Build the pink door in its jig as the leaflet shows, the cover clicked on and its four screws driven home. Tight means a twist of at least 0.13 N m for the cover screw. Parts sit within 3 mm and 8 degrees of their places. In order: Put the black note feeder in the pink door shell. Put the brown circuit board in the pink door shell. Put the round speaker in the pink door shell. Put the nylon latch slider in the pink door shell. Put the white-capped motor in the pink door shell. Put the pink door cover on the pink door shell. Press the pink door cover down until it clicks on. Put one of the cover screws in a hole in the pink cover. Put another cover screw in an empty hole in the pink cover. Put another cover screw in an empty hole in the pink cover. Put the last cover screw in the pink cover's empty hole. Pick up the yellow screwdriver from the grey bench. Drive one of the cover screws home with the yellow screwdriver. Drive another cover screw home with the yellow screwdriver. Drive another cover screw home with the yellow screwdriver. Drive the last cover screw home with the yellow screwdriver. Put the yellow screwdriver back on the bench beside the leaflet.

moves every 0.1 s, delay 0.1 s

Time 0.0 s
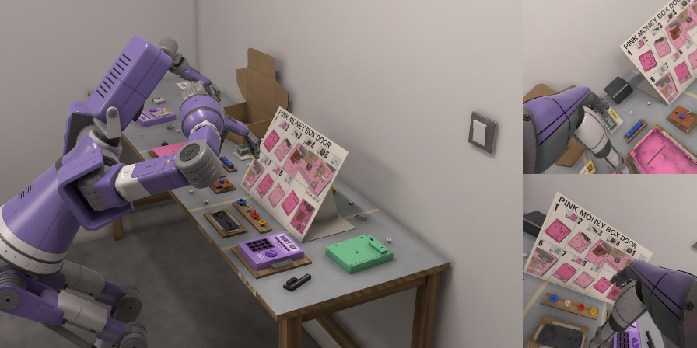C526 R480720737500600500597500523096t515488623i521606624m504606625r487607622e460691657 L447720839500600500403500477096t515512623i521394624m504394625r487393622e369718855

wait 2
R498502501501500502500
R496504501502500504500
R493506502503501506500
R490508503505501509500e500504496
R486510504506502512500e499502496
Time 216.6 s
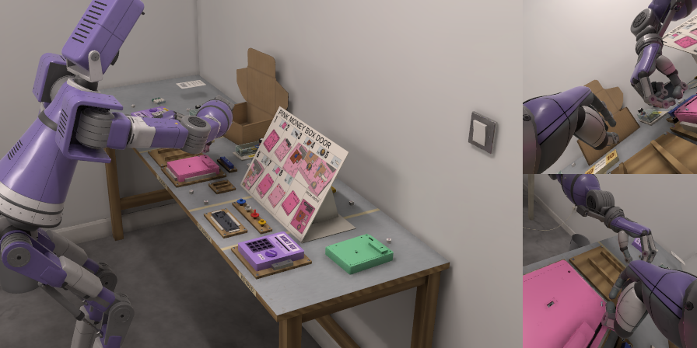C526 R445767847500600500427500569000t517536606i518558608m506543574r490541566e445712763 L429760876574564521438577482012t515466625i521440625m501439627r487440622e307751842

R500497501500481500500
R499498500500488500500
R500500500500494499500
hold
R501500500
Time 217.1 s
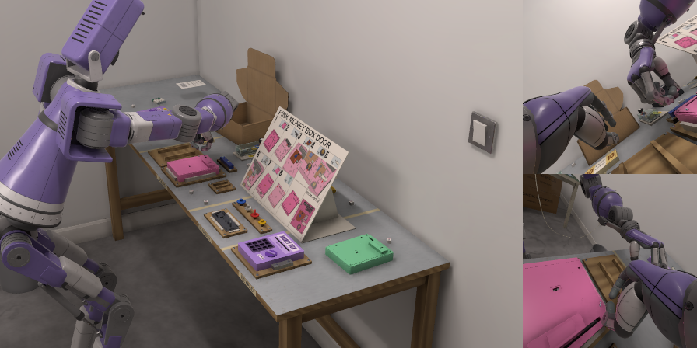C526 R445766847500600500415500553000t517536606i518558608m506543574r490541566e439709771 L429760875574564521438577482012t515466625i521440625m501439627r487440622e307751842

R501500500500500500500
hold
hold
R497507497
R496514494
R498515495
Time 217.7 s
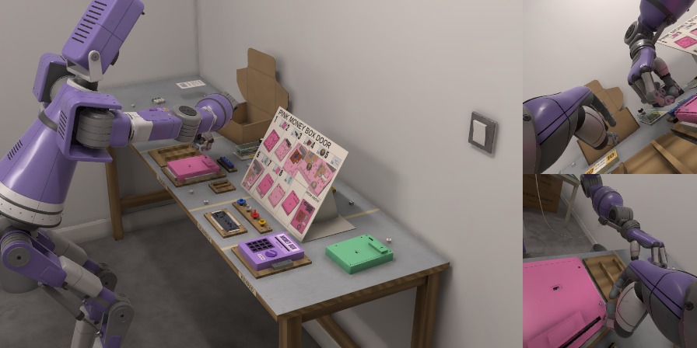C526 R444767847500600500415500552000t517536606i518558608m506543574r490541566e439710771 L429760876574564521438577482012t515466625i521440625m501439627r487440622e307751842

R498511498
hold
hold
hold
R501501499
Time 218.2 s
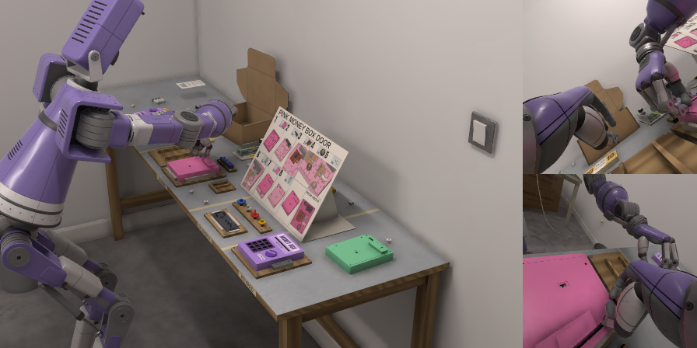C526 R443772846500600500415500553000t517536606i518558608m506543574r490541566e440713769 L429760875574564521438577482012t515466625i521440625m501439627r487440622e307751842

hold
R501501500
R501500500
hold
R501500500
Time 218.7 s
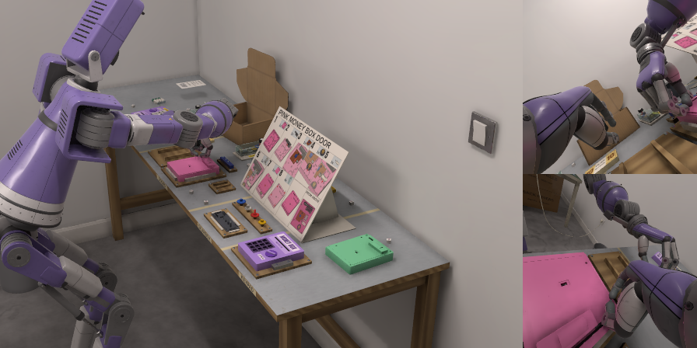C526 R444772845500600500415500553000t517536606i518558607m506543574r490541566e440713769 L429760876574564521438577482012t515466625i521440625m501439627r487440622e307751842

hold
hold
hold
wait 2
R500499500
R501499499
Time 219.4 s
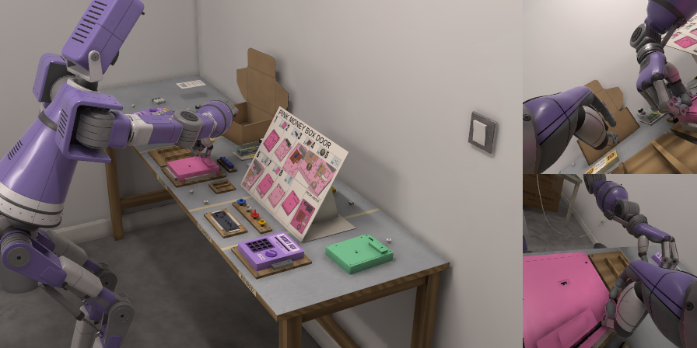C526 R444772845500600500415500553000t517536606i518558607m506543574r490541566e440713769 L429760875574564521438577482012t515466625i521440625m501439627r487440622e307751842

hold
R501500499
hold
R501500499
hold
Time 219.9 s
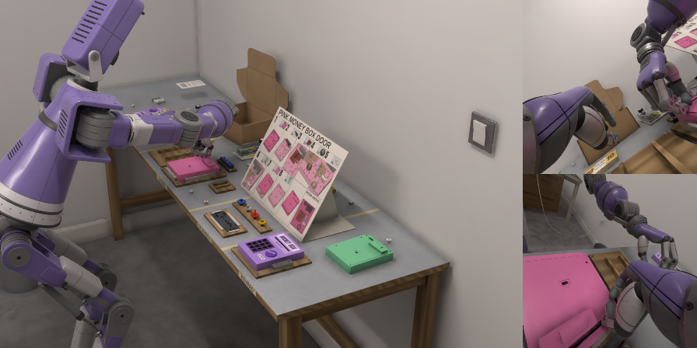C526 R444772845500600500415500553000t517536606i518558607m506543574r490541566e440713769 L429760876574564521438577482012t515466625i521440625m501439627r487440622e307751842

R501500500
R501500500
hold
R501500500
hold
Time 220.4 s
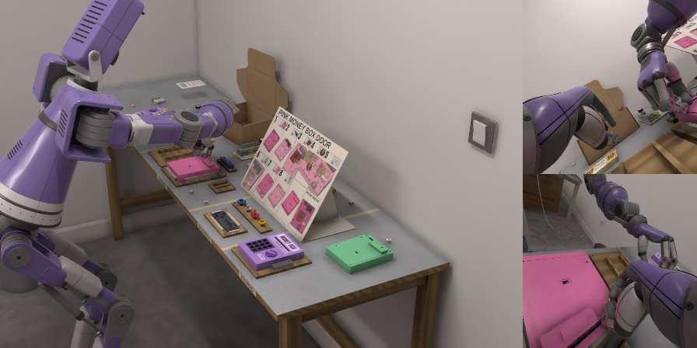C526 R445772845500600500415500552000t517536606i518558607m506543574r490541566e440713769 L429760875574564521438577482012t515466625i521440625m501439627r487440622e307751842

hold
hold
hold
hold
R499500499
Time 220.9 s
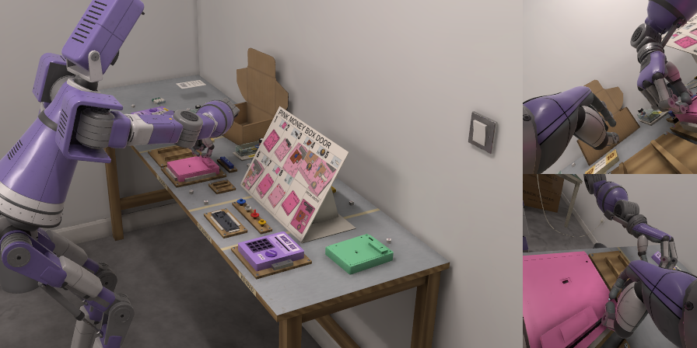C526 R445772845500600500415500553000t517536606i518558607m506543574r490541566e440713769 L429760875574564521438577482012t515466625i521440625m501439627r487440622e307751842

hold
hold
hold
R501500500
hold
R501500500
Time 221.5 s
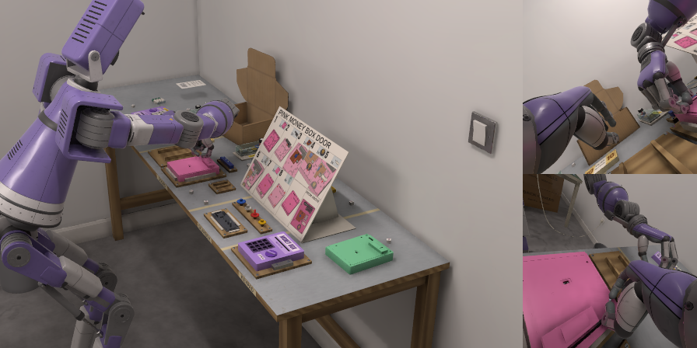C526 R445772845500600500415500553000t517536606i518558607m506543574r490541566e440713768 L429760875574564521438577482012t515466625i521440625m501439627r487440622e307751842

hold
hold
hold
hold
hold
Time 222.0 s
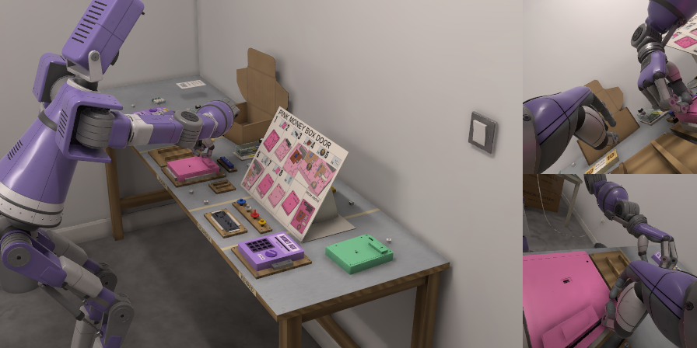C526 R445772845500600500415500552000t517536606i518558607m506543574r490541566e440713769 L429760875574564521438577482012t515466625i521440625m501439627r487440622e307751842

hold
hold
hold
hold
R500496500 L510503509500507501500
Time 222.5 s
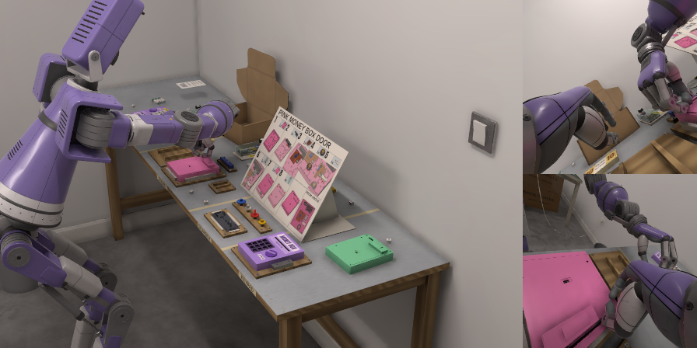C526 R445772845500600500415500553000t517536606i518558607m506543574r490541566e440713769 L429760875574564521438577482012t515466625i521440625m501439627r487440622e307751842

R500492500500502500500 L519505519500513503500
R501494501500505500500 L520505524500514504500
R500498500500507500500 L518505521500512503500
R500499499500507500500e508499490 L517504520499511503500
R500499500500507500500 L516504520499511503500
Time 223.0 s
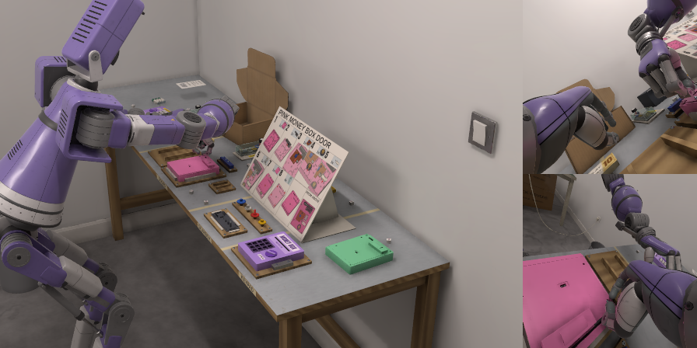C526 R445770845500600500419500559000t517536606i518558607m506543574r490541566e444713764 L438763884574567506433574495012t515466625i521440625m501439627r487440622e319728870

R500499500500514500500 L515504522500512503500e533472523
R499499500500523500500 L515506520500512503500e534484515
R500498499500528500500 L511504513500509503500
R501497499501529500500 L505501505
R500497499501529501500
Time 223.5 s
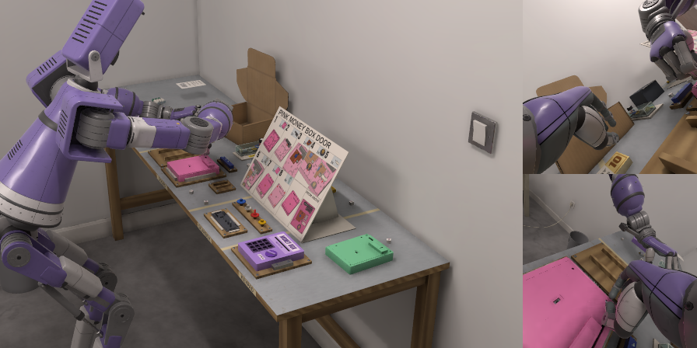C526 R445769845501600500445501583000t517536606i518558607m506543574r490541566e451713753 L445765893571571493430571508012t515466625i521440625m501439627r487440622e332719877

R499497500500530501500e511489483
R500498500500530500500
R500498500500530500500
R500498499500530501500
R500498500500530501500
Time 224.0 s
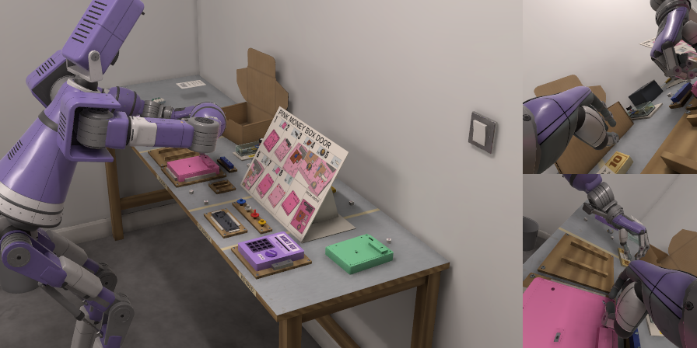C526 R445768844500600500496500600000t517536606i518558607m506543574r490541566e455708747 L445765893570571493430571507012t515466625i521440625m501439627r487440622e332719877

R500499500500531500500
R500498500500530500500
R500497500500529500500
R500498500500528500500
R500499500500523500500e494501511
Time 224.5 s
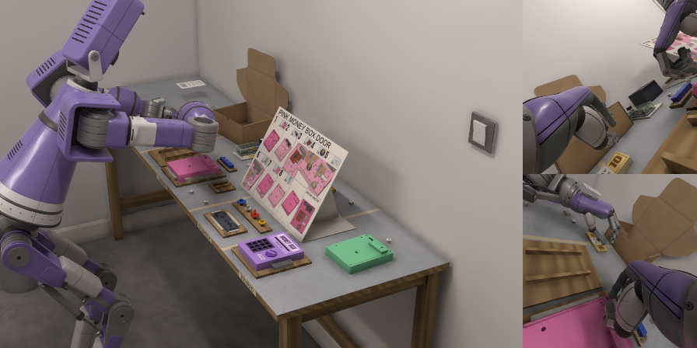C526 R445767844500600500547500588000t517536606i518558607m506543574r490541566e453710750 L445765893570571493430571507012t515466625i521440625m501439627r487440622e332719877

R500499500500517500500
R500499500500509500500
hold
hold
hold
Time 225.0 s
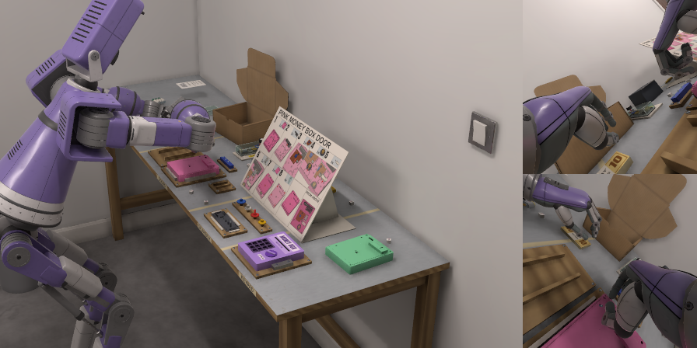C526 R445766844500600500565500576000t517536606i518558607m506543574r490541566e452710753 L445765893570571493430571507012t515466625i521440625m501439627r487440622e332719877

Rt500504501i500496501
hold
Ri501495500
Rt500503500i501495499
Rt500504499
Rt500500499i500499499
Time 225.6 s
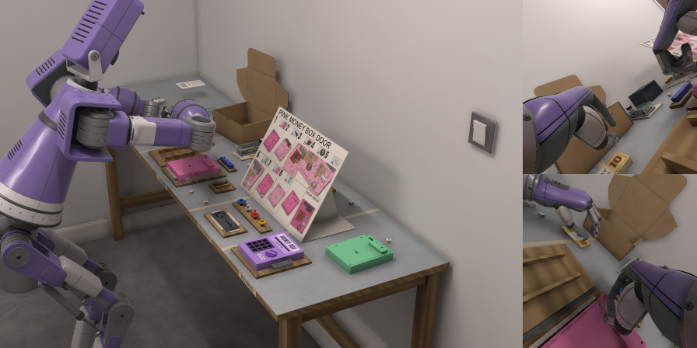C526 R445766844500600500565500576000t517540607i519553608m506543574r490541566e452710753 L445765893570571493430571507012t515466625i521440625m501439627r487440622e332719877

Rt500501499i500498499m500500498r500500498
Rt500501499i500497499m500500497r500500497
Rm500500497r500500497
R501506499m500500497r500500498
R502513498r500500498
R502515498t500502499
